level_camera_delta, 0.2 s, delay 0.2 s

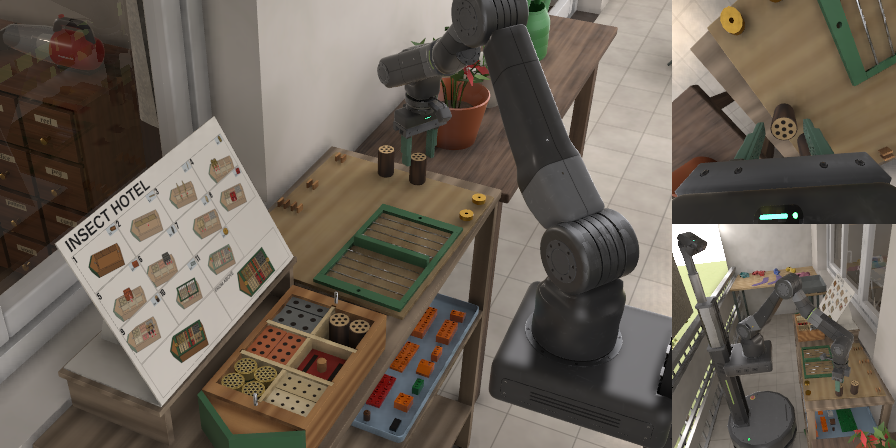R 179 1079 1786, 0 100 0, -84 0 -55, 54. Base. Camera 1995, 0 58 82, 100 0 0

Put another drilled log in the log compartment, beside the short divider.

R500500500500500500446 B500500500
